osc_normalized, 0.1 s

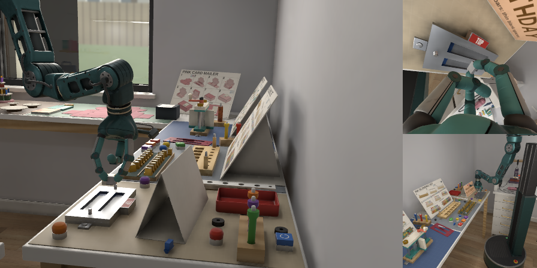R 334 -312 74, -15 -37 -92, -35 -85 40, 26, tips 0 30 107, 15 9 153, -15 8 153. Base. Camera 281 -1251 372, 27 94 -20, 96 -27 4

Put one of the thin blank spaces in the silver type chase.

[-0.032, -0.098, -0.001, 0.000, 0.000, 0.000, 0.85, 0.000, 0.000, 0.000, 0.000, 0.000, 0.000, 0.000, 0.000, 0.000, 0.000, 0.000, 0.000]
